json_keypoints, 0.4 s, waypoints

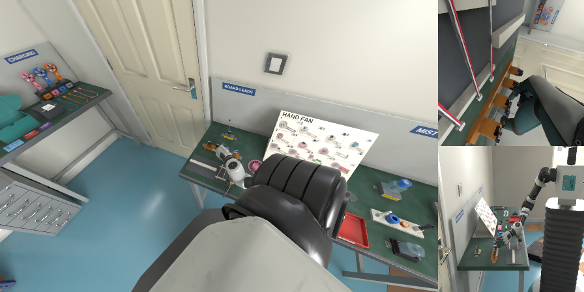R 352 -474 847, 28 -85 -45, 95 31 0, 23, tips 15 20 124, 15 73 126, 6 44 74, -10 40 66, -22 39 59. Base. Head -48 52. Camera 40 -61 1540, 41 -45 -79, -74 -67 0
{"arm": {"points": [317.8, -372.7, 900.7, 331.1, -481.2, 846.6, 372.2, -467.6, 846.8], "thumb": [15.1, 20.1, 124.2], "index": [15.4, 73.2, 125.6], "middle": [6.1, 43.6, 74.0], "ring": [-9.6, 40.5, 66.3], "little": [-21.7, 39.4, 59.4]}, "base": [0.0, 0.0, 0.000], "head": [-0.838, 0.908]}

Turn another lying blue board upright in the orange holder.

{"arm": {"points": [317.8, -372.6, 900.8, 334.6, -479.9, 846.7, 368.7, -468.7, 846.8], "thumb": [15.1, 25.0, 124.3], "index": [15.4, 68.1, 125.6], "middle": [5.8, 43.9, 73.7], "ring": [-9.6, 39.8, 65.5], "little": [-21.4, 39.4, 58.8]}}
